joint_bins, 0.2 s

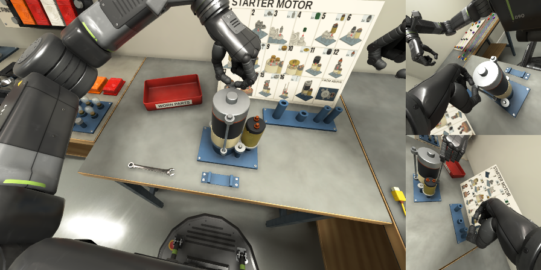R joints 102 66 -58 103 106 -87 -7, 460 -281 1062, 0 0 -100, 66 75 0, 8, tips 17 30 106, 18 64 108, 6 43 74, -10 41 66, -21 39 60. L joints 99 24 -68 85 125 -87 -52, 440 0 1016, -6 -10 -99, 48 87 -12, 0, tips 21 -36 104, 18 -58 107, 7 -43 63, -9 -41 56, -22 -41 51. Torso joints 196. Base. Camera 141 12 1265, 53 12 -84, 17 -98 -3

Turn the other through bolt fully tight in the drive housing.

128 128 128 127 128 128 127 23 128 128 128 128 128 128 128 128 128 128 128 128 128 128 128 131 126 130 124 130 125 129 9 128 131 128 127 126 128 128 128 128 128 128 128 128 128 128 128 128 128 128
